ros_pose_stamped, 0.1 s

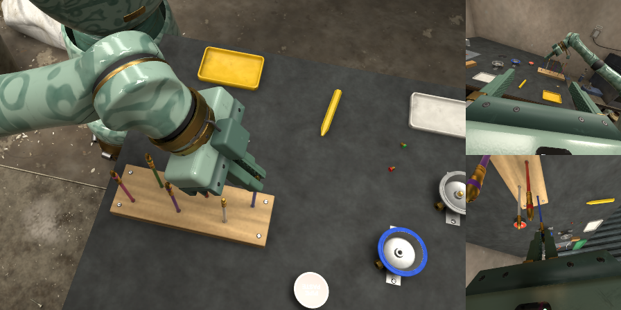R 732 -108 140, 46 37 -80, -63 78 0, 7. L 454 258 241, 67 -74 -10, -74 -67 6, 110. Camera 861 -239 627, -32 24 -92, 60 80 0
right_pose: {position: {x: 0.7324, y: -0.1076, z: 0.1404}, orientation: {x: -0.317, y: 0.896, z: 0.102, w: 0.295}}
right_gripper: {position: 0.0071}
left_pose: {position: {x: 0.4545, y: 0.2582, z: 0.2411}, orientation: {x: 0.687, y: -0.280, z: 0.605, w: 0.291}}
left_gripper: {position: 0.1100}

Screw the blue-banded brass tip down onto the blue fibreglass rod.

right_pose: {position: {x: 0.7318, y: -0.1048, z: 0.1407}, orientation: {x: -0.073, y: 0.947, z: 0.029, w: 0.311}}
right_gripper: {position: 0.0049}
left_pose: {position: {x: 0.4550, y: 0.2586, z: 0.2406}, orientation: {x: 0.687, y: -0.279, z: 0.604, w: 0.291}}
